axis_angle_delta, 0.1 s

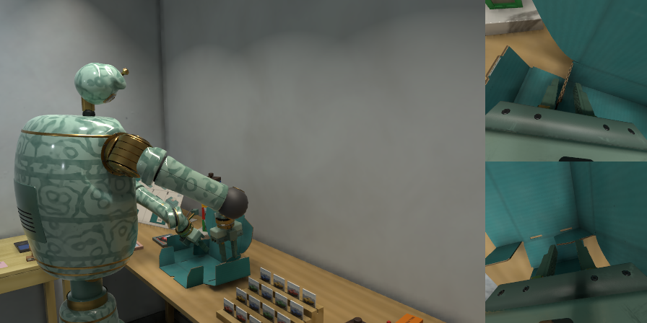R 459 -182 842, 11 -1 -99, 98 -15 11, 36. L 518 43 800, 65 -1 -76, -4 -100 -3, 29. Base. Camera -570 -1319 1459, 69 71 -17, 72 -70 -1

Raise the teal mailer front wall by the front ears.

right position: 0.0 -0.1 -0.5; rotation: -0.34 0.84 -0.42 0.5; gripper: 3.6
left position: -2.0 0.2 3.0; rotation: 0.55 0.28 -0.79 5.2; gripper: 3.1
base: 0.0 0.0 0.0
